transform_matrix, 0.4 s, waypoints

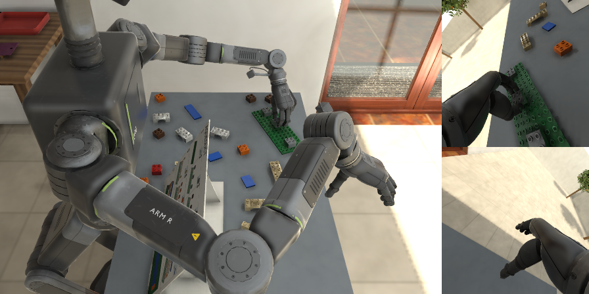R 568 -146 1047, 0 0 -100, 100 0 0, 96, tips 15 -12 123, 21 106 124, 4 106 125, -13 107 122, -28 104 102. L 490 412 800, -2 -1 -100, -36 93 0, 26, tips 15 -28 123, 23 -69 125, 6 -69 124, -10 -43 56, -22 -42 51. Base. Camera 258 -676 1688, 1 73 -69, 100 -1 0
right matrix: -0.002 1.000 0.001 0.568 1.000 0.002 -0.003 -0.146 -0.003 0.001 -1.000 1.047; gripper: 0.096; thumb: 0.015 -0.012 0.123; index: 0.021 0.106 0.124; middle: 0.004 0.106 0.125; ring: -0.013 0.107 0.122; little: -0.028 0.104 0.102
left matrix: -0.933 -0.360 -0.016 0.490 -0.360 0.933 -0.006 0.412 0.017 0.001 -1.000 0.800; gripper: 0.026; thumb: 0.015 -0.028 0.123; index: 0.023 -0.069 0.125; middle: 0.006 -0.069 0.124; ring: -0.010 -0.043 0.056; little: -0.022 -0.042 0.051
base: 0.000 0.000 0.000

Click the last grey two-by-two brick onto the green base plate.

right matrix: -0.002 1.000 0.000 0.567 1.000 0.002 -0.002 -0.146 -0.002 0.000 -1.000 1.047
left matrix: -0.933 -0.360 -0.011 0.489 -0.360 0.933 -0.001 0.413 0.011 0.003 -1.000 0.795; gripper: 0.011; thumb: 0.018 -0.055 0.114; index: 0.022 -0.054 0.121; middle: 0.005 -0.056 0.120; ring: -0.010 -0.044 0.056; little: -0.021 -0.041 0.052
